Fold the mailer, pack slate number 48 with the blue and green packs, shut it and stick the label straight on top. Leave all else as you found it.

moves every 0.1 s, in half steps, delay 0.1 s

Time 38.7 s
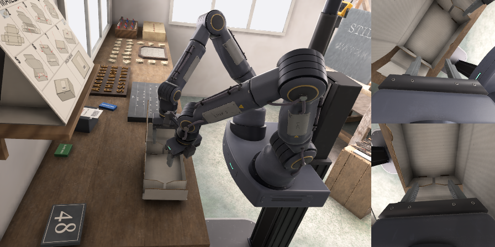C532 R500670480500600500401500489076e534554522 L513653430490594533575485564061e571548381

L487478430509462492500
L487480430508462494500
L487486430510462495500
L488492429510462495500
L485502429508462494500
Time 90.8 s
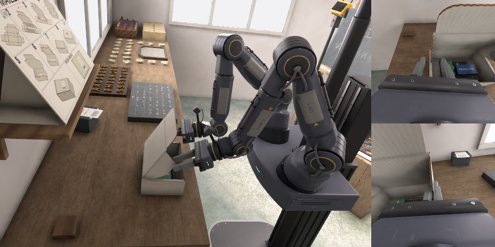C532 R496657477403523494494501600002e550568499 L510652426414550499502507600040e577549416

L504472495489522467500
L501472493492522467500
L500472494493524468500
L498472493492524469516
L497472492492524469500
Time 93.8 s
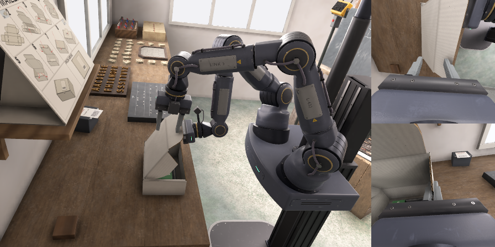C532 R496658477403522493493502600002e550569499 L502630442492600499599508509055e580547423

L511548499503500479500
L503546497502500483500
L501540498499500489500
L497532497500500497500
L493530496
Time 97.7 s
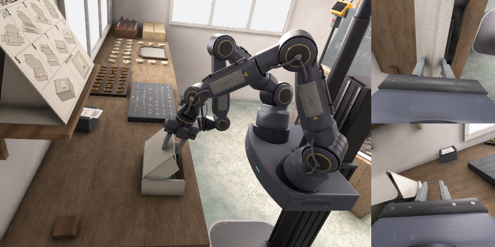C532 R500661497402521496501524597029e546571510 L506651442469595497595531508040e582546426

R438508528465510501500 L523534501497500537500
R437506527465512501500 L520536501497500537500
R438504523466510500500 L517536502497500534500
R435504523463510500500 L517532502497500531526
R436502521463510500500 L518518500498500511500
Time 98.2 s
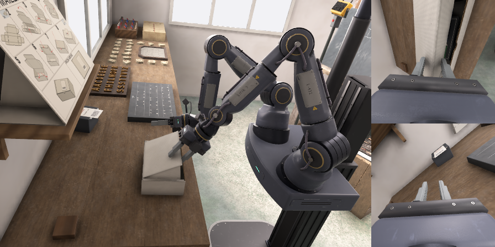C532 R482663504402519499509554584029e543575522 L511661443440580495579560507040e590548450

R435502520465510501500 L523508501501500490500
R435500517465510501500 L526502501503500479500
R437502517466510500500 L526502501501500474500
R435500520465512501500 L520500501501500472500
R435500517465510501500 L513502501502500470500
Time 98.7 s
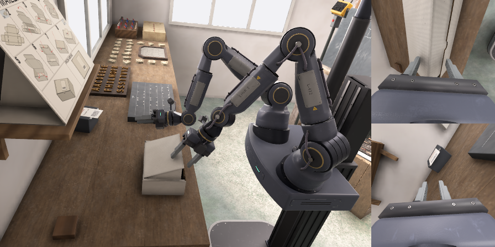C532 R464664510402519502516578560029e542580531 L517663443450586495586551507066e590547449

R435500517465510501500 L511510499504500474500
R436498519466510500500 L514524499503500479500
R436498519466510500500 L513532498502500483500
R437498517465510501500 L510534498501500487500
R435498517465510501500 L507530498501500490500
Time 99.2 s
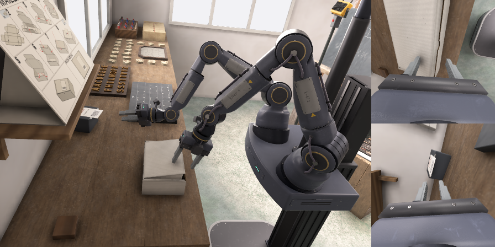C532 R446664516402519506520593529029e540587537 L519667443467594497594533508066e582547434

R436498516465510501500 L506526500
R442496515467510501500
R451496513473508500500 L504500498501498498500
R471496506483504501500 L507474495507492498500
R492498501 L508452494511486499500
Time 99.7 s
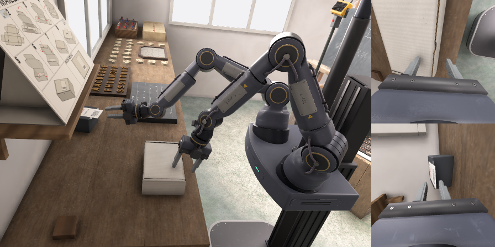C532 R430664520403521508521598499029e538596540 L520671443471596498595529509066e578549433

R503496497500500500500 L504454490517478499500
R503496500 L498470487522472496500
L489480485524468494500
L485484481524468494500e496502459
L483486480522468496500e493504462
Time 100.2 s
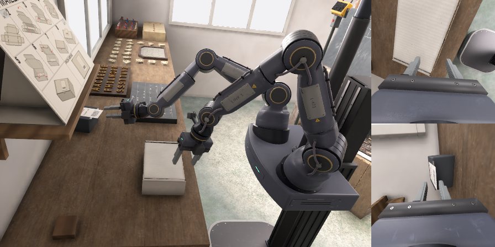C532 R429664520403521508521598499029e537597540 L519662440473596508591522536066e582545421

L483490480521468494470
L480490480521466491500
L481492479519468490500
L481490479518466489500
L481490479515466489500
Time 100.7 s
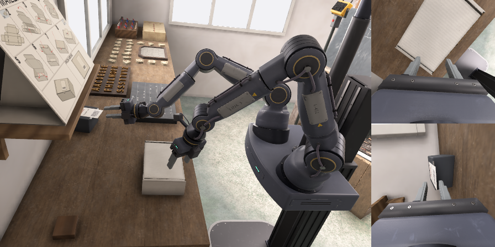C532 R430664520403521508521598499029e537597540 L514659435476595518576506564058e580546411

L480490477513464488500
L480490477509464487500
L478488476506464487500
L477488477503464487500
L478490476501464487500
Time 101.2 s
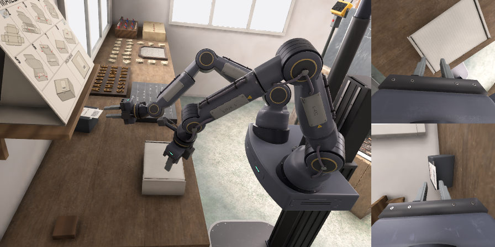C532 R430664520403521508521598499029e537597540 L507657429481596520551492586036e578548410

L480490477498464487500
L480488477495462488500
L480490480492464488500
L479490479491464489500
L480490477489464491500
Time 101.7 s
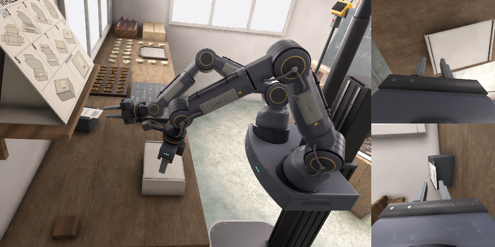C532 R430664520403521508521598499029e537597540 L501654423488599510515492599036e573551418

L480490477488464492500
L481490479487466494500
L488492487491478498500
L498496496
hold
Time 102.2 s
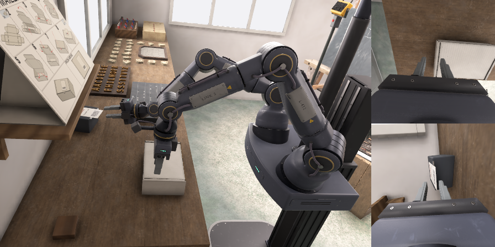C532 R429664520403521508521598499029e537597540 L496652419491600499491500600036e570554425

L504500498500500500500
R498500499
R475506502
R451514505 L501498498
R451512505
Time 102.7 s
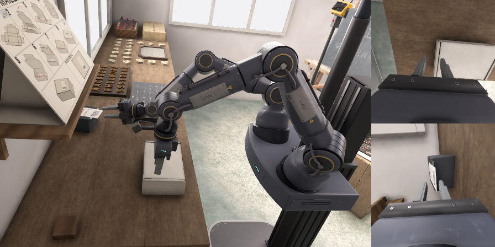C532 R426665520403521508521598499029e537599540 L497652419491600499491500600036e570554425

R466506502
R484500500 L503498500
hold
R501498498
R501498498500500500471
hold
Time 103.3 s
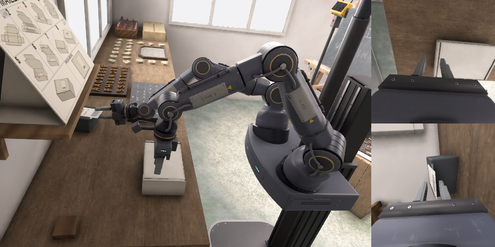C532 R419667521403521508521598499029e535605536 L497652419491600499491500600036e570554425

R503498500
hold
hold
hold
R506496500
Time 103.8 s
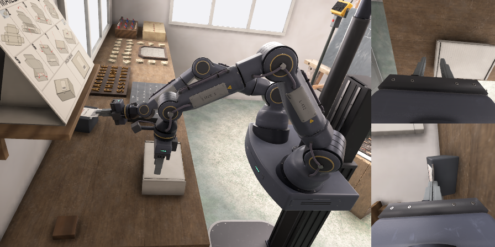C532 R419666521403521508521598499000e535606536 L497652419491600499491500600036e570554425

R515480498500498500500
R528458495
R540432482500498500500
R547424464500496500500
R562436453500496500500
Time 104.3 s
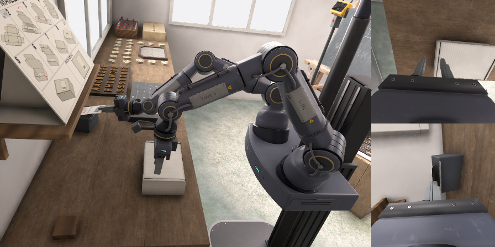C532 R425657518402521507521598499000e538592539 L497652419491600499491500600036e570554425

R579456449500496500500
R593478448500496500500
R595494455499496502500
R596500454500496503500
R596500454502496501500e512472486
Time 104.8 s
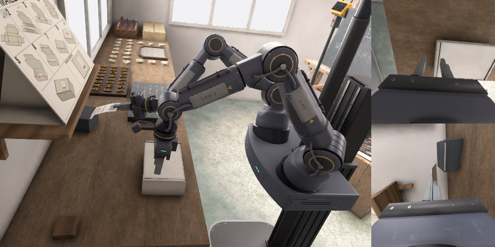C532 R447649506402521503521598499000e544579539 L497652419491600499491500600036e570554425

R599500453500496500500
R599500453500496500500
R599500453499496502500
R596500454499496502500
R599500453500496500500
